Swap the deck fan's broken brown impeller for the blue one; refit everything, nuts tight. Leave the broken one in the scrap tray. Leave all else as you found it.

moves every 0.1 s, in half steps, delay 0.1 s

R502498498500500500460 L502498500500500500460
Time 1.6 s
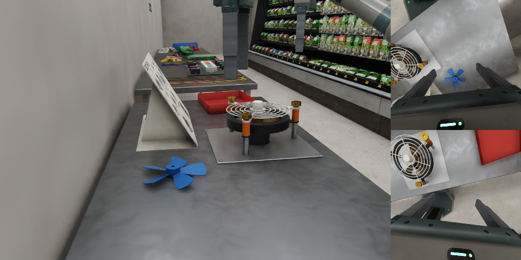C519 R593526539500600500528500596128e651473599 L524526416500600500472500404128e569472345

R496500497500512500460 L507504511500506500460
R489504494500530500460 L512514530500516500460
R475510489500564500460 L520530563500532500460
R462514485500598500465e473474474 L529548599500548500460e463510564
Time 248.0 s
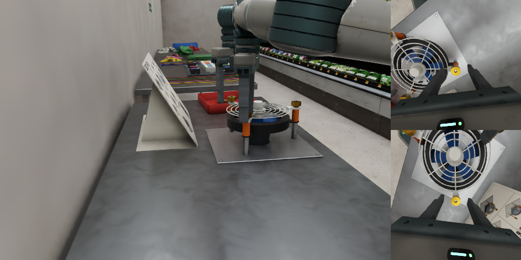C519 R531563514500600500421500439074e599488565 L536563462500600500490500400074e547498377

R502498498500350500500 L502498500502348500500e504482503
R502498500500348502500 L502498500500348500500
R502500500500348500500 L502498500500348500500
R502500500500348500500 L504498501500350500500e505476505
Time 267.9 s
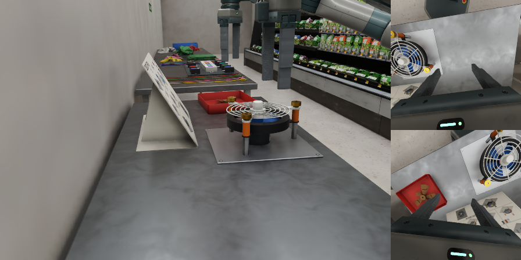C519 R534533552500600500455500411100e614480579 L546533425500600500509500400100e563486344

done
